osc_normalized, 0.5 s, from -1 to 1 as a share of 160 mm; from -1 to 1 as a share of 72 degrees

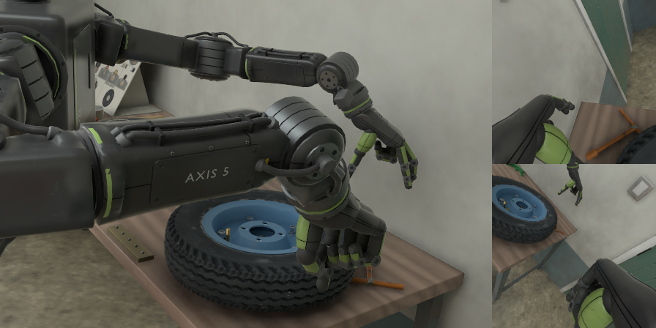R 423 -336 244, 0 -1 -100, 70 71 0, 0, tips 21 44 81, 18 48 125, 6 44 75, -10 40 66, -22 39 60. L 642 153 185, -1 -1 -100, -96 27 0, 96, tips 15 12 123, 24 -106 124, 6 -106 125, -10 -40 66, -21 -39 60. Base. Camera 253 -937 607, 11 93 -34, 99 -9 7

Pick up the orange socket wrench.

[-0.003, -0.001, 0.001, 0.000, 0.000, 0.000, 1.00, 0.000, 0.000, 0.000, 0.000, 0.000, 0.000, 0.000, 0.000, 0.000, 0.000, 0.000, 0.000, 0.000, 0.000, 0.000, -0.003, -0.001, 0.002, 0.000, 0.000, 0.000, -1.00, 0.000, 0.000, 0.000, 0.000, 0.000, 0.000, 0.000, 0.000, 0.000, 0.000, 0.000, 0.000, 0.000, 0.000, 0.000, 0.019, 0.003, -0.013]
